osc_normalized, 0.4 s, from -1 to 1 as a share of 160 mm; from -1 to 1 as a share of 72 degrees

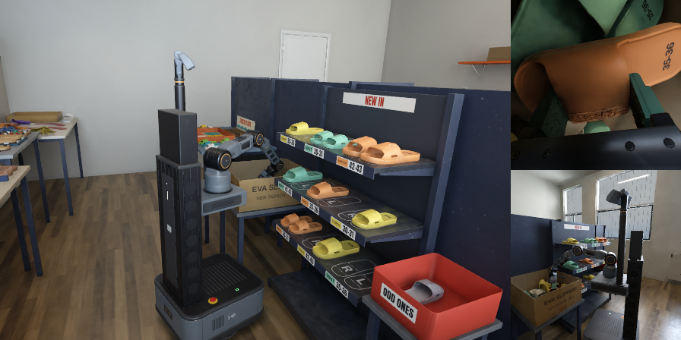R 544 221 657, -39 39 -83, -60 58 55, 70. Base. Camera -833 -1420 1375, 60 75 -27, 78 -62 3

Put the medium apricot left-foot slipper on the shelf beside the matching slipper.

[0.017, 0.008, 0.292, 0.000, 0.000, 0.000, -0.29, 0.000, 0.000, 0.000]
